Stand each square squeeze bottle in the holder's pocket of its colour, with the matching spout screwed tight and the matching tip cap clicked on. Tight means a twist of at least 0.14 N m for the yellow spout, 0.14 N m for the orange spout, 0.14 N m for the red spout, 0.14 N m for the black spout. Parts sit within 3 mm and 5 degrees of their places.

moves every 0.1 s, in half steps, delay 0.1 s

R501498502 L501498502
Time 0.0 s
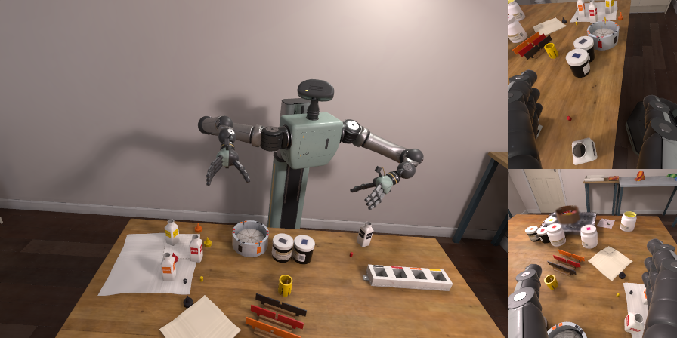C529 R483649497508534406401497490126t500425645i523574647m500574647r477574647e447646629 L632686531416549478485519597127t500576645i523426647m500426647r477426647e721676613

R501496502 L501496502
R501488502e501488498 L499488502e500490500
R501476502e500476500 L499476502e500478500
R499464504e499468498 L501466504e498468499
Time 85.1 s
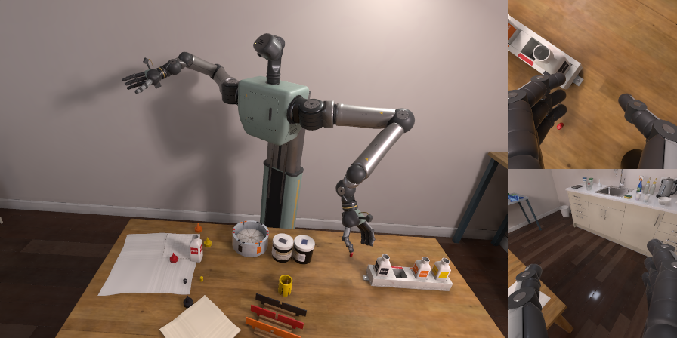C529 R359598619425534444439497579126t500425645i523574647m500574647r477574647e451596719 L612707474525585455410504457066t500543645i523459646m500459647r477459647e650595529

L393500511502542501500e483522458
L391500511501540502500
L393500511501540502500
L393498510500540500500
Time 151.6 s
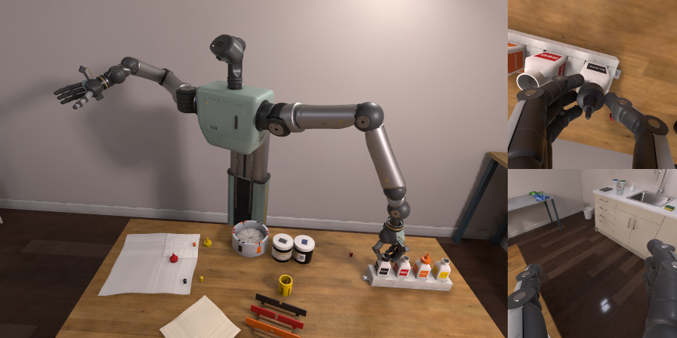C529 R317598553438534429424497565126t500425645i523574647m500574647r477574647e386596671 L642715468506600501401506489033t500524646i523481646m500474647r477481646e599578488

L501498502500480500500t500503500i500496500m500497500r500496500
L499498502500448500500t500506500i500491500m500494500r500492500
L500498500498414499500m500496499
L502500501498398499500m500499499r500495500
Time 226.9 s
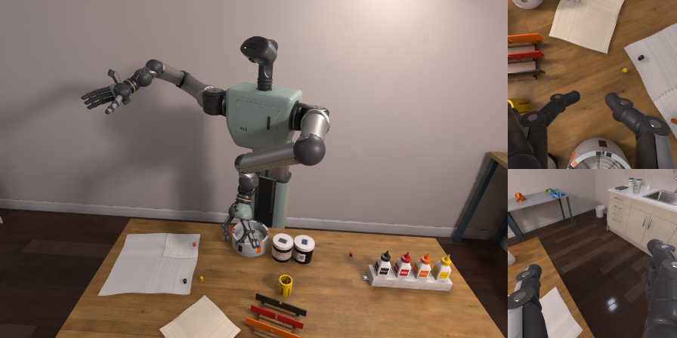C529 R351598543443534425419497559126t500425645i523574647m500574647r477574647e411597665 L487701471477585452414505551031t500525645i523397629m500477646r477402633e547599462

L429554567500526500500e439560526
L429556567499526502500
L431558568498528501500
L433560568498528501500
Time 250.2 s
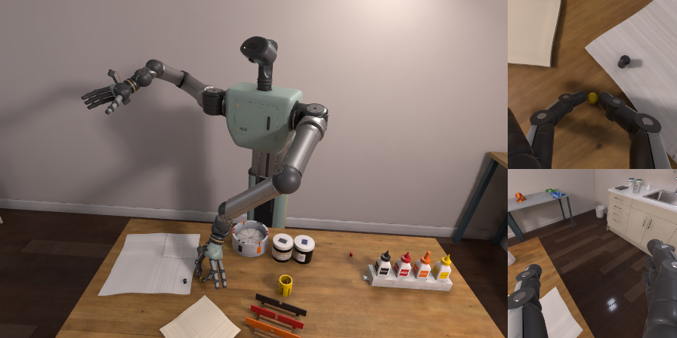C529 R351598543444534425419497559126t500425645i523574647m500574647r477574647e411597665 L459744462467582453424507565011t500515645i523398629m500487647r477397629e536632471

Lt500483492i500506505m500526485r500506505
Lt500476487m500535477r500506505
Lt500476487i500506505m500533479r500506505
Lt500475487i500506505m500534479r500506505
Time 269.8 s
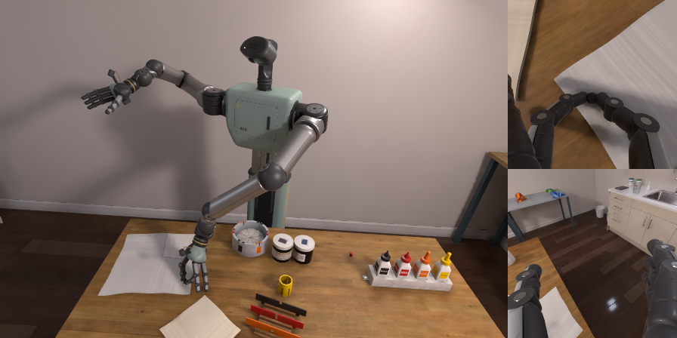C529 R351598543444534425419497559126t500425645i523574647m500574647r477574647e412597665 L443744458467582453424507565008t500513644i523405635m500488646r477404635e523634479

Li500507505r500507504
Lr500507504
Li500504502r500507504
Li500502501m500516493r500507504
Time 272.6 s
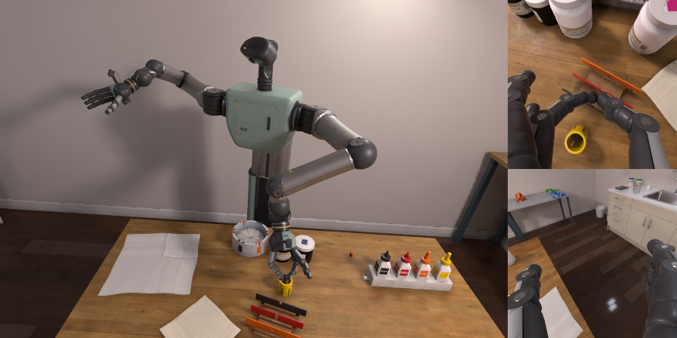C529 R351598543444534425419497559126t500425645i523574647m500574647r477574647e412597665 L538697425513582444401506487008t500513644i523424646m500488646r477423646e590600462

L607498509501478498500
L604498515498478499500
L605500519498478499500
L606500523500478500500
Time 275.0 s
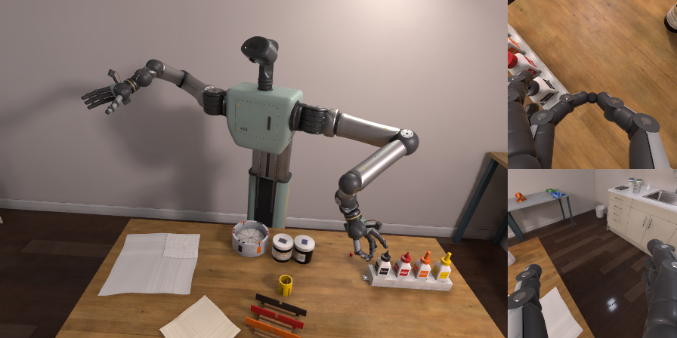C529 R351598542444534425419497559126t500425645i523574647m500574647r477574647e411596665 L615697451542582461425507434008t500513644i523422645m500488646r477422645e645606503

L514496508500498500500
L512496508500496500500
L510498509
L508498508500498500500e506500508
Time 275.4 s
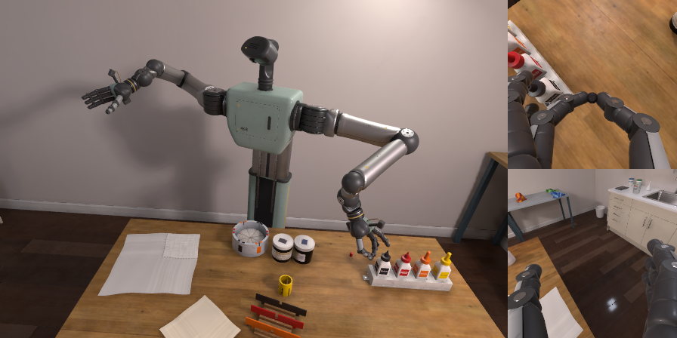C529 R351598543444534425419497559126t500425645i523574647m500574647r477574647e411596665 L618697452543582462427507432008t500513644i523422645m500488646r477422645e646607506

L519498520500494500500
L550498543500488500500e523496552
L571498564498482499500e528474570
L578498576498478499500e527454568
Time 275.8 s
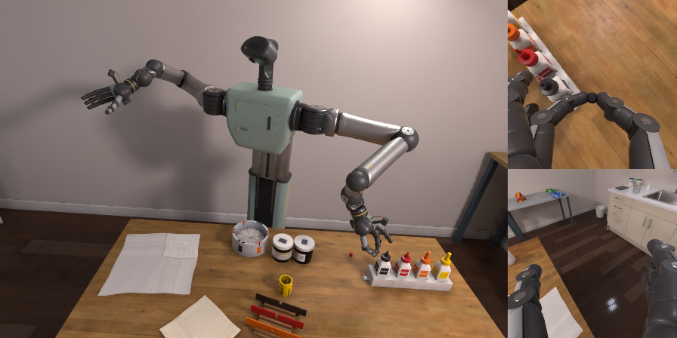C529 R351598542444534425419497559126t500425645i523574647m500574647r477574647e411596665 L625697458545582465431507428008t500513644i523422645m500488646r477422645e649607512

L565502570500478500500e514452554
L547510553500482500500e510470532
L525514528500486500500e503494511
L509510511e500504500
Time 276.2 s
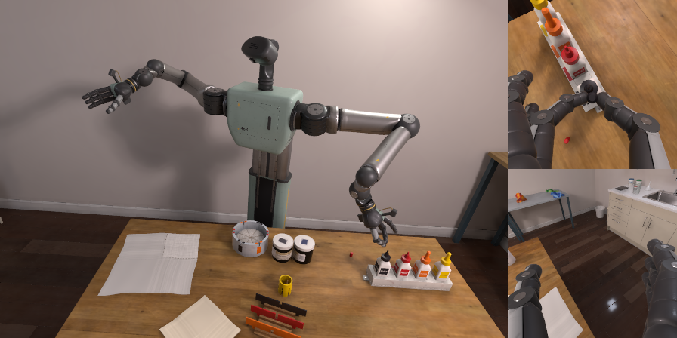C529 R352598543444534425419497559126t500425645i523574647m500574647r477574647e411596665 L637699471550582471443506418008t500513644i523422645m500488646r477422645e653598523

hold
hold
hold
hold
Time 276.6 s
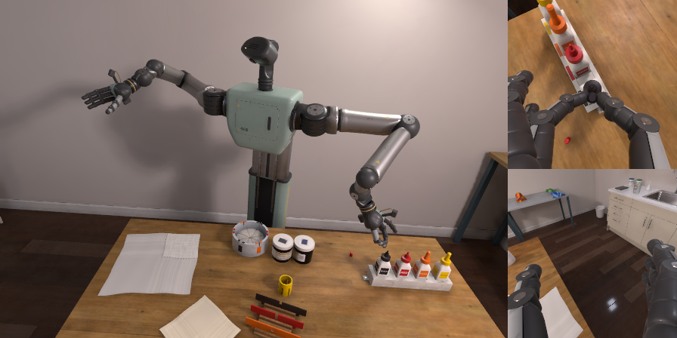C529 R351598543444534425419497559126t500425645i523574647m500574647r477574647e411597665 L638699471550582472444507417008t500513644i523422645m500488646r477422645e653599523

hold
L499500502
hold
L499500502
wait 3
L502502501
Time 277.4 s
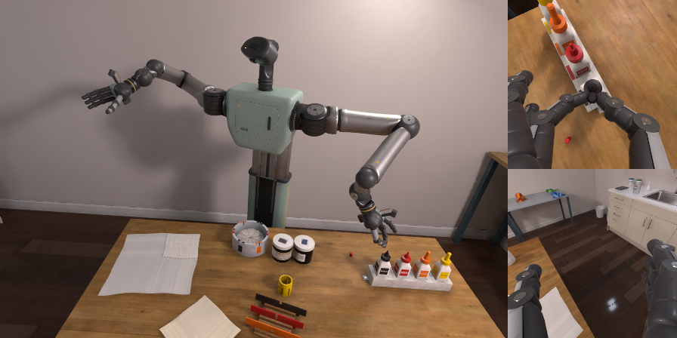C529 R351598543444534425419497559126t500425645i523574647m500574647r477574647e411597665 L638700472550582472444507417008t500513644i523422645m500488646r477422645e653599523

L507504498
L509504496
L509504496
L509506496
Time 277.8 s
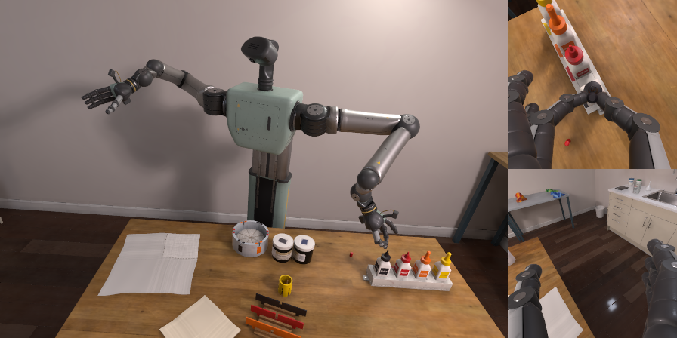C529 R351598543444534425419497559126t500425645i523574647m500574647r477574647e411597665 L639700471550582473444507417008t500513644i523422645m500488646r477422645e653599523

L509506498
L507506498
L507506496
L509504496
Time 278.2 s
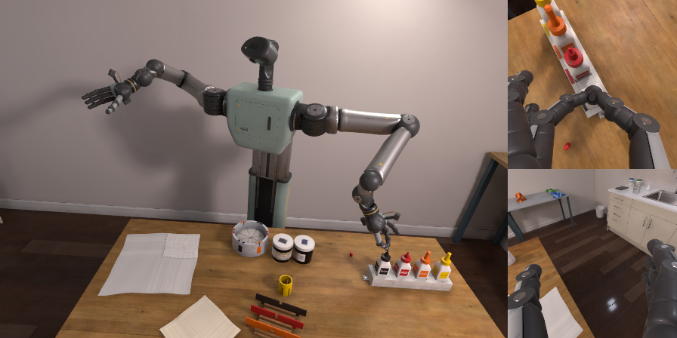C529 R351598543444534425419497559126t500425645i523574647m500574647r477574647e411597665 L641702470550582472444507417008t500513644i523422645m500488646r477422645e653598524

L507504498
L502506501
L499508502
L500508500
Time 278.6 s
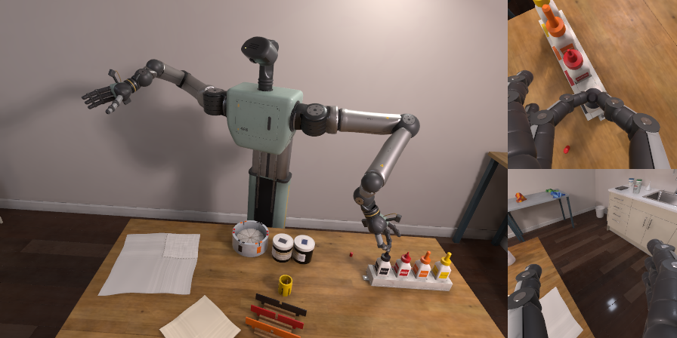C529 R351598543444534425419497559126t500425645i523574647m500574647r477574647e411597665 L642704469550582472444507417008t500513644i523422645m500488646r477422645e653598524

L500510500
L501510502
L501510502
L499510502
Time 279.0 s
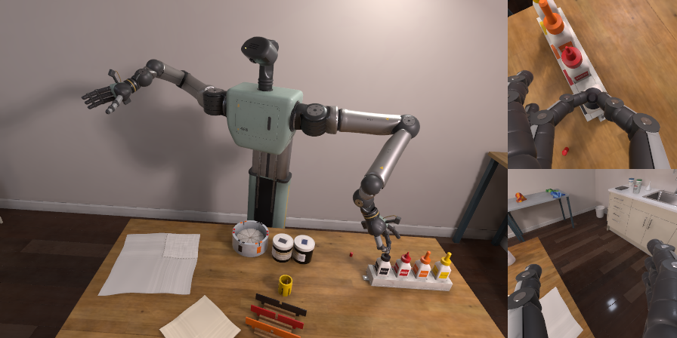C529 R351598543444534425419497559126t500425645i523574647m500574647r477574647e411597665 L642706469550582472444507417008t500513644i523422645m500488646r477422645e653599523

L499510502
L499510502
L499512502t500488495m500518491
Lt500486494m500522489
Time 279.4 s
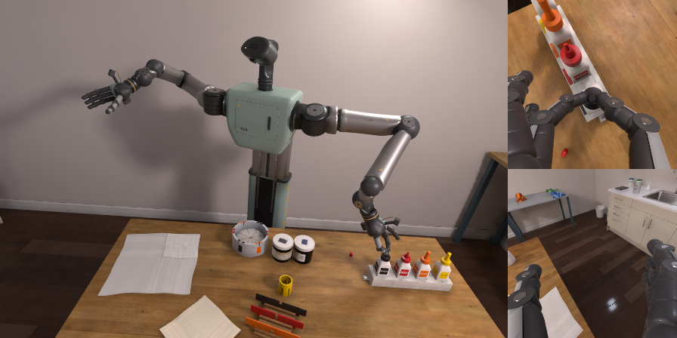C529 R351598543444534425419497559126t500425645i523574647m500574647r477574647e411597665 L642708469551582472444507417007t500513644i523422645m500488645r477422645e653599522

L502508501t500484493m500525487
Lt500482491m500528484
Lt500480490m500531482
L502500501500500500500t500479489m500532481
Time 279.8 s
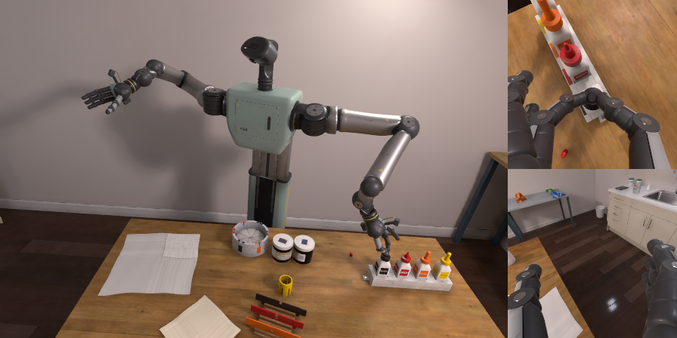C529 R351598543444534425419497559126t500425645i523574647m500574647r477574647e411597665 L642708469551582472444507417006t500512644i523422645m500489645r477422645e653599522

hold
hold
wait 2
L500500500
hold
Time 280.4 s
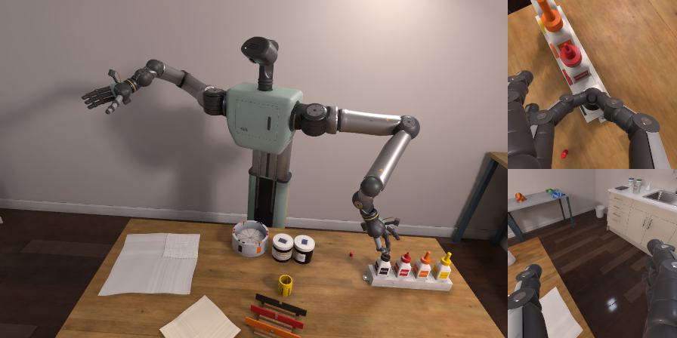C529 R351598543444534425419497559126t500425645i523574647m500574647r477574647e411597665 L642708469551582472444507417006t500512644i523422645m500489645r477422645e653599522

L502500501
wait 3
L500500500
hold
Lt500481490m500530483
L499502502t500491496m500514494
L499508502502500501500t500501500m500501500
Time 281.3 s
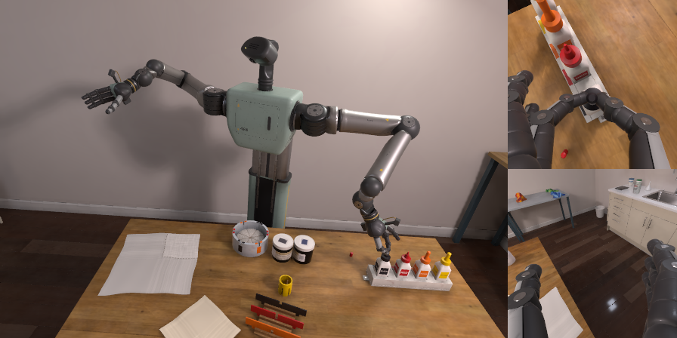C529 R351598543444534425419497559126t500425645i523574647m500574647r477574647e411597665 L642708469551582472444507417006t500512644i523422645m500489645r477422645e653599522

L499508502m500499500
Lt500501500
Lt500501500
Lt500502500i500498499m500499500r500498499
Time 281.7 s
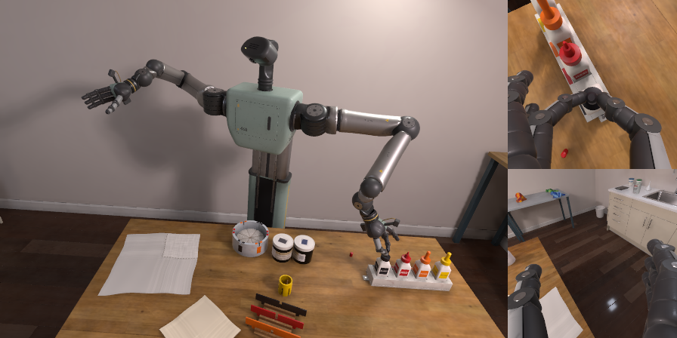C529 R351598543444534425419497559126t500425645i523574647m500574647r477574647e411597665 L642709469551582473444507417011t500514644i523422645m500486646r477422645e652600521

Lt500507500i500494497m500494500r500494497
L499500502t500511500i500485492m500490500r500486492
Lt500508501i500483490m500492501r500486492
Lm500496501r500487491
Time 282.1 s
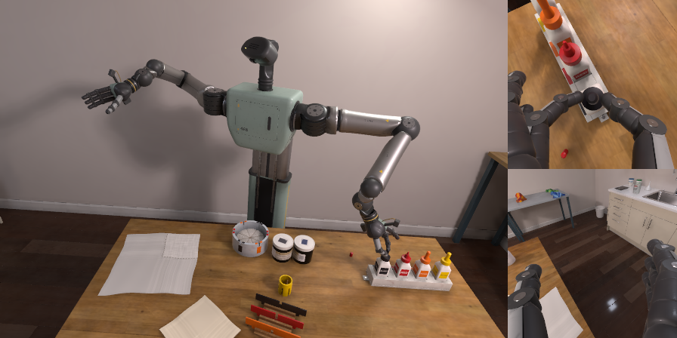C529 R351598543444534425419497559126t500425645i523574647m500574647r477574647e411597665 L642709469551582473444507417024t500521644i523412640m500480646r477413641e652600521

Li500490493r500488491
Li500493494r500491493
Li500495496
Li500498498r500497498
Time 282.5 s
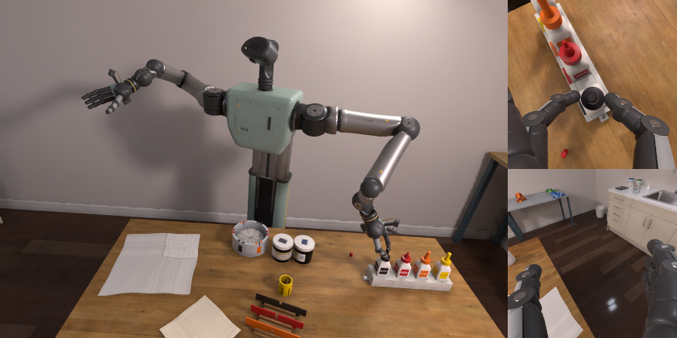C529 R351598543444534425419497559126t500425645i523574647m500574647r477574647e411597665 L642709469551582473444507417029t500524645i523400631m500477647r477399631e652600521

L499484504i500496497
L495464511i500497497
L480464534501496502500i500498498
L461480564503492505500r500499499
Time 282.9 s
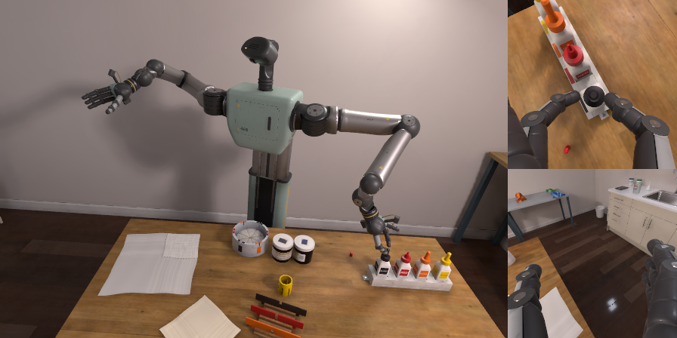C529 R352598542443534425419497559126t500425645i523574647m500574647r477574647e411597665 L641704471550582473444507417029t500524645i523398629m500477647r477398630e653599523

L452496582504490507500
L449506585504490507500
L456530577505488505500
L464560563505488505500r500498498
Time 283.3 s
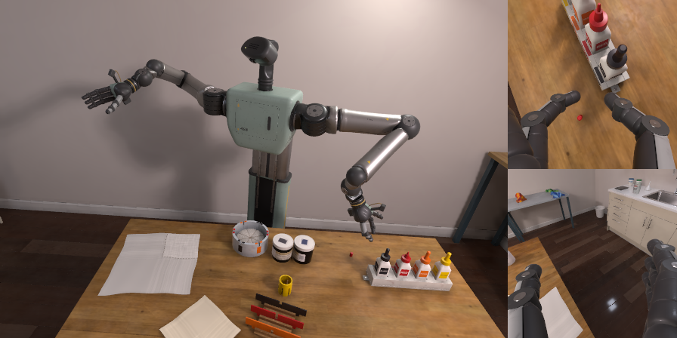C529 R351598543443534425419497559126t500425645i523574647m500574647r477574647e411597665 L630704489548585479450506414029t500524645i523397629m500477647r477399631e653598522

L472580546505490505500
L482592534505490505500
L486594527504490507500
L487588523502492507500
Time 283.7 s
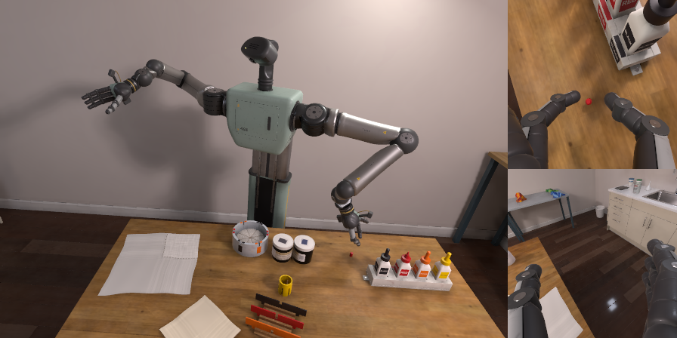C529 R351598543444534425419497559126t500425645i523574647m500574647r477574647e411597665 L625723498546588486457508410029t500524645i523397629m500477647r477399631e648608509

L491572518501494504500
L495550511503496505500
L496526505
L499508504
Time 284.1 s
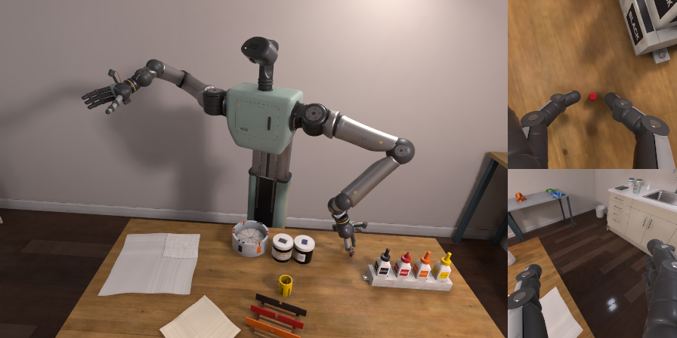C529 R351598543444534425419497559126t500425645i523574647m500574647r477574647e411597665 L623737501544589489461508408029t500524645i523397629m500477647r477399631e644616504

hold
hold
L500514500499498502500
L499530502
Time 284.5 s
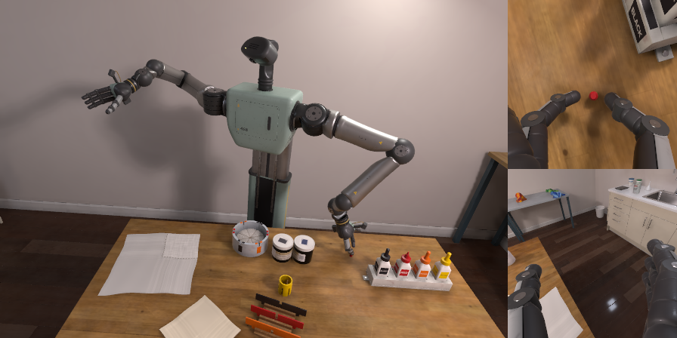C529 R351598543444534425419497559126t500425645i523574647m500574647r477574647e411597665 L623738502543590489461507408029t500524645i523397629m500477647r477399631e644616504

L501532502500500500500
L502524501
L499514502
hold
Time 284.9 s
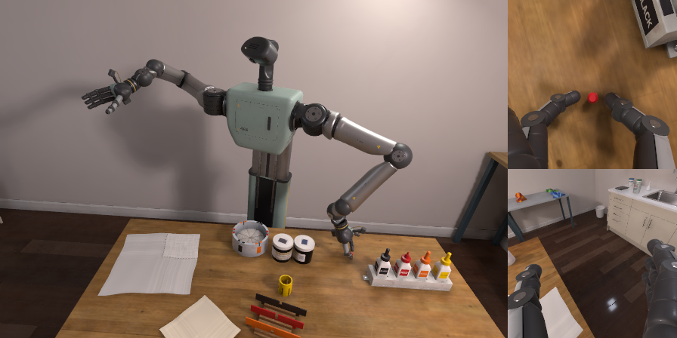C529 R351598543444534425419497559126t500425645i523574647m500574647r477574647e411597665 L623744502543590489461507408029t500524645i523397629m500477647r477399631e642620502

hold
hold
Lt500497500m500503500r500498498
Lt500495500m500505500
L502500499m500505500
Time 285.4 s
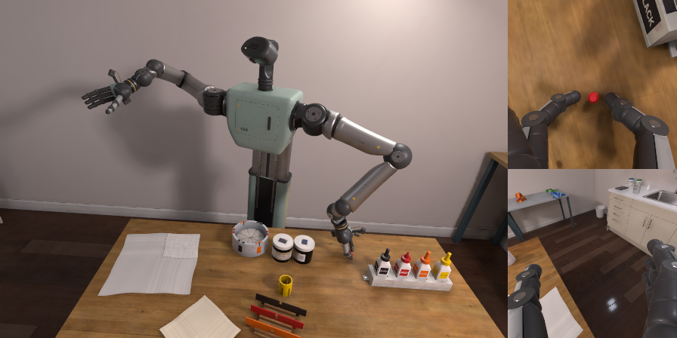C529 R351598543444534425419497559126t500425645i523574647m500574647r477574647e411597665 L623744502543590489461507408027t500523645i523397629m500479647r477399631e642620501

Lt500495500m500505500
Lt500495500m500505500
L499498502t500495500m500505500
Lt500495500m500505500
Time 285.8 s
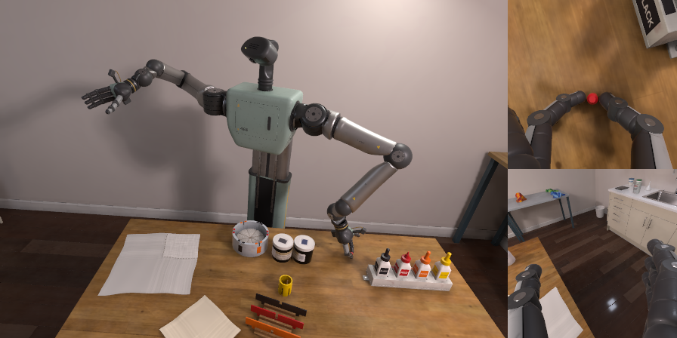C529 R351598543444534425419497559126t500425645i523574647m500574647r477574647e411597665 L623744502543590489461507408015t500517645i523397629m500485647r477400631e642620501

Lt500495500m500505500
Lt500496499i500501501m500506498r500498498
Lt500488494i500505504m500520490r500501500
Lt500480489i500506505m500532481r500503503
